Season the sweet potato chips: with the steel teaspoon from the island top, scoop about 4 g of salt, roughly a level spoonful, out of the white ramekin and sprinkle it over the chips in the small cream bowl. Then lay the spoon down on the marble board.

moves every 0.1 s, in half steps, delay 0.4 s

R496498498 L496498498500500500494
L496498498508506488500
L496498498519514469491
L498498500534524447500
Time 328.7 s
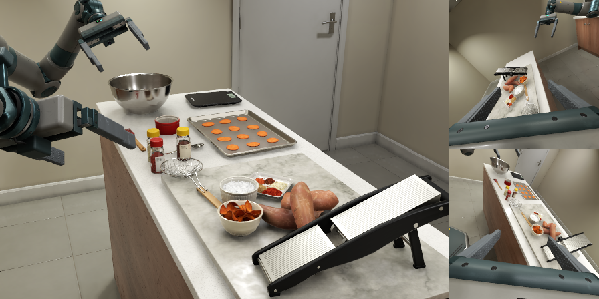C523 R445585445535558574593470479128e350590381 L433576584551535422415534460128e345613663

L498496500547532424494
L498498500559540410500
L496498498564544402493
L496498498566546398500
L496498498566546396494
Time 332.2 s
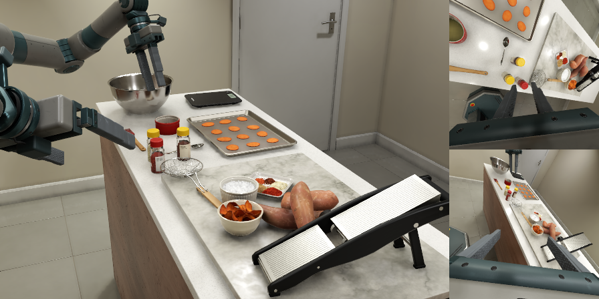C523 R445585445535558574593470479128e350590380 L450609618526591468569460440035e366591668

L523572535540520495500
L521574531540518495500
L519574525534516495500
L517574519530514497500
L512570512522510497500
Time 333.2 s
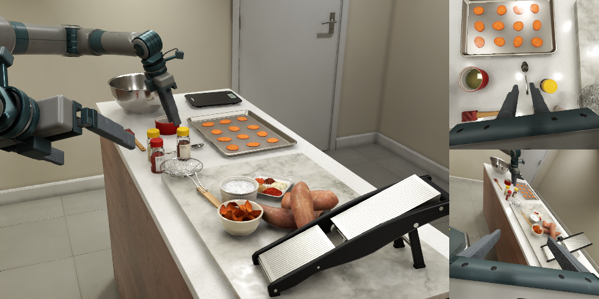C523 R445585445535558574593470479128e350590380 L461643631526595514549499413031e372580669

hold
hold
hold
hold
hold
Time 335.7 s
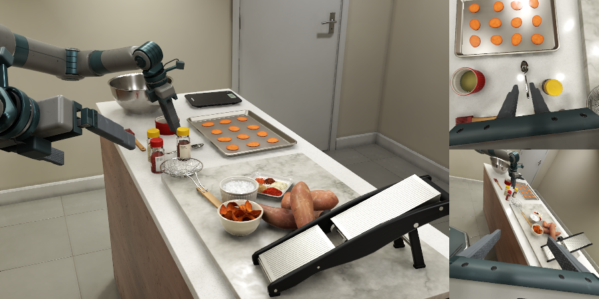C523 R445585445535558574593470479128e350590380 L461647631527595514548499412031e370602662

L496498498
hold
hold
L502510498e504510492
L506524498500502500497
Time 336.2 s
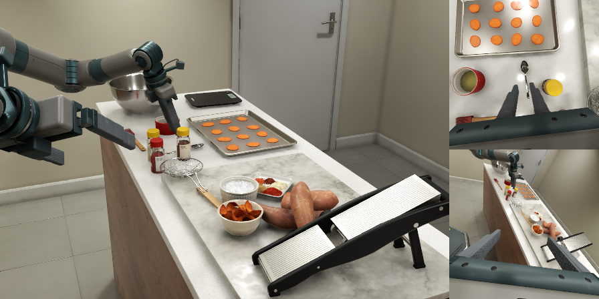C523 R445585445535558574593470479128e350590380 L461647631527595515548500412031e371608659

L510546498500504500500
L512558498500504498497
L508560498
L504554498
L500540500
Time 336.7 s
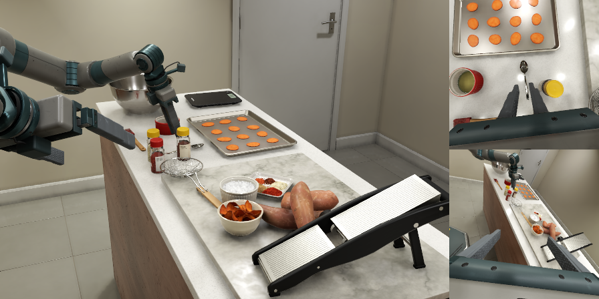C523 R445585445535558574593470479128e350590380 L462651631527595515547500412028e371610658

L498526500
L498512498
hold
hold
hold
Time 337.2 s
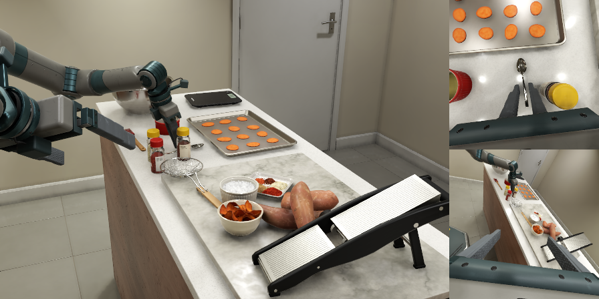C523 R445585445535558574593470479128e350590380 L464663631528595514546500411025e369613657

L498500500500500500475
R498498500
hold
hold
L496492500e504504496
L496476500e508496500
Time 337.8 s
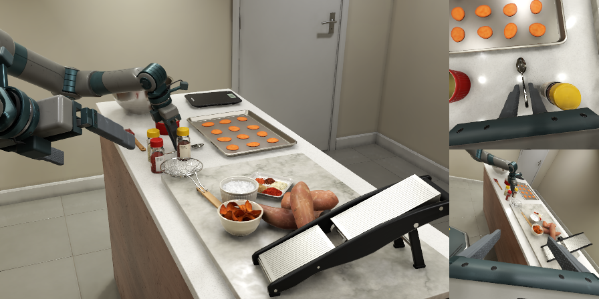C523 R445585445535558574593470479128e350590381 L464663631528595514546500411007e369614657

L504450504502500498500e514484503
L516420511504500494500e522470509
L531398517506500488500
L543388522507498484500
L551382520509498482500
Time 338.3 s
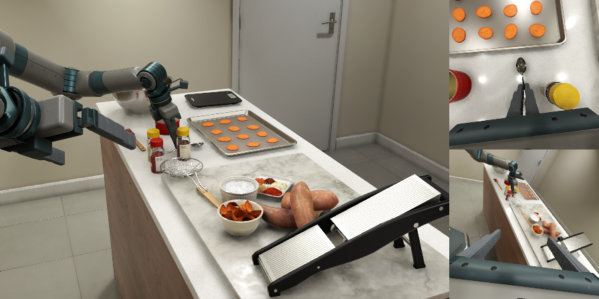C523 R445585445535558574593470479128e350590381 L464660631528595515546500411006e369613657

L555380514511498482500e544444508
L550394488509500482500e550450498
L542416448509500484500e560462486
L531442411507500486500e569480469
L522468387506500490500e574498455
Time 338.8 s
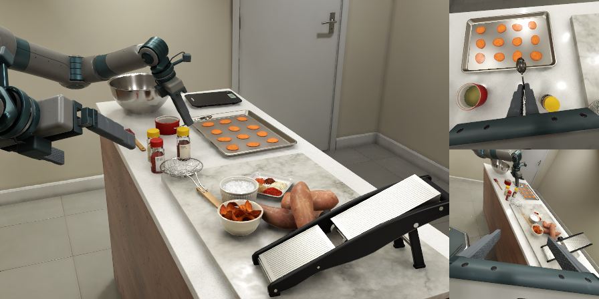C523 R445585445535558574593470479128e350590381 L474636635538590520547500412006e377602660

L516484377502500492500e574502449
L513492373500500494500e576502443
L511494374500500494500e578498439
L509496374500498496500e582496431
L509498374498496498500e583492423
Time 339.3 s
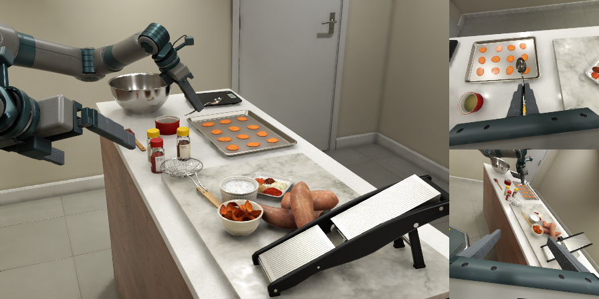C523 R445585445535558574593470479128e350590380 L482625617546585526547501412006e391597653

L509500372496494502500e585486417
L511502372492490506500e585482409
L511506374490488510500e583478403
L511508374486484512500e577472403
L509510374485482515500e572464401
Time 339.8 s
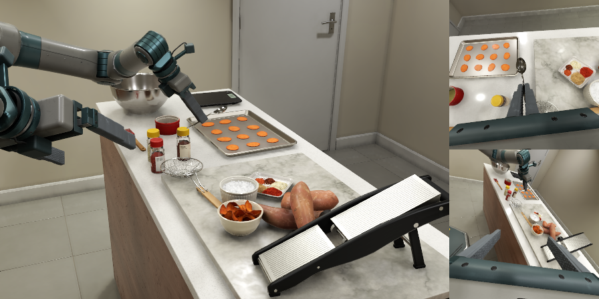C523 R445585445535558574593470479128e350590380 L485625589547584527550500413006e409596638

L509510374485480517500e566458402
L509512374485480517500e562452398
L509512372483480517500e556450396
L511512372483480517500e548448398
L511512374483480517500e542458390
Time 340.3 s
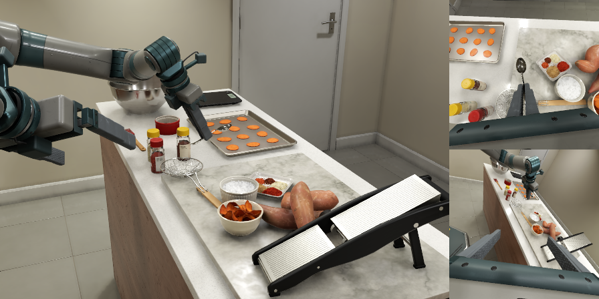C523 R445585445535558574593470479128e350590380 L489627561535590525561498421006e427589617

L511512374483480517500e532478385
L510512376483480517500e524496379
L508512380483480517500e518502377
L506510398486482512500
L505506424490488508500
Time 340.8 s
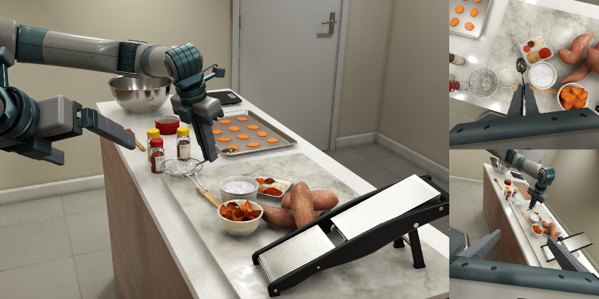C523 R445585445535558574593470479128e350590380 L492631532518597517573499432006e437579594

L502504452494492504500
L499500478496496502500
hold
L498498500
hold
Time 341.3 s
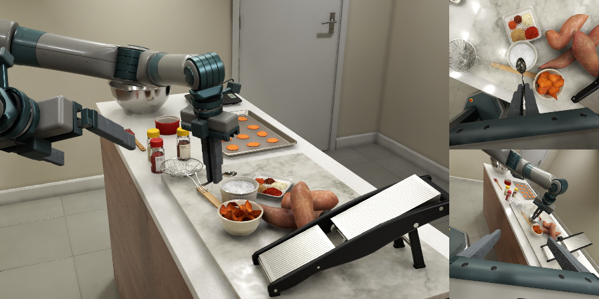C523 R445585444535558574593470479128e350590380 L494633511507599510581501441006e440579573

hold
hold
hold
L498498504
hold
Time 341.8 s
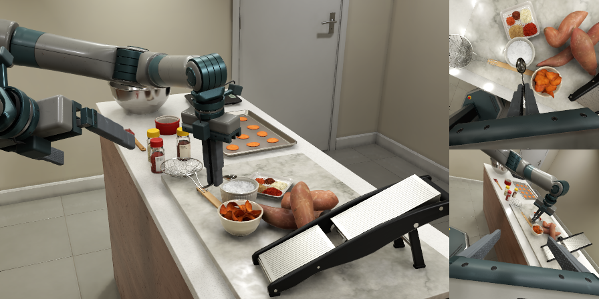C523 R445585444535558574593470479128e350590380 L494633510506599509581500442006e440579572

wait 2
L498498502494500502500
L498496504488500506500
L500496506480500513500
L500496508475500517500
L502496508471500521500
